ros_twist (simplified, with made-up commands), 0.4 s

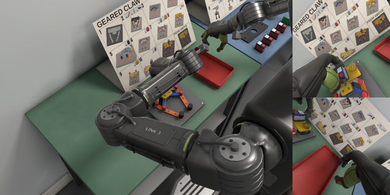R 418 -284 77, -1 0 -100, 96 27 -1, 35, tips 15 22 124, 24 72 125, 6 72 125, -10 40 66, -21 39 59. L 443 -18 76, 1 0 -100, -100 0 -1, 34, tips 15 -22 124, 23 -71 125, 6 -71 125, -10 -43 56, -22 -42 50. Base. Camera 16 492 915, 40 -40 -82, -70 -71 0

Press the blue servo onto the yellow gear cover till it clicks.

right_twist: {linear: {x: 0.000, y: 0.000, z: 0.000}, angular: {x: 0.00, y: 0.00, z: 0.00}}
right_gripper: {position: 0.035}
right_thumb: {thumb_x: 0.000, thumb_y: 0.000, thumb_z: 0.000}
right_index: {index_x: 0.000, index_y: 0.000, index_z: 0.000}
right_middle: {middle_x: 0.000, middle_y: 0.000, middle_z: 0.000}
right_ring: {ring_x: 0.000, ring_y: 0.000, ring_z: 0.000}
right_little: {little_x: 0.000, little_y: 0.000, little_z: 0.000}
left_twist: {linear: {x: 0.000, y: 0.001, z: 0.006}, angular: {x: 0.01, y: -0.02, z: -0.03}}
left_gripper: {position: 0.019}
left_thumb: {thumb_x: 0.000, thumb_y: 0.000, thumb_z: 0.000}
left_index: {index_x: 0.000, index_y: 0.000, index_z: 0.000}
left_middle: {middle_x: 0.000, middle_y: 0.000, middle_z: 0.000}
left_ring: {ring_x: 0.000, ring_y: 0.000, ring_z: 0.000}
left_little: {little_x: 0.000, little_y: 0.000, little_z: 0.000}
cmd_vel: {linear: {x: 0.000, y: 0.000}, angular: {z: 0.000}}
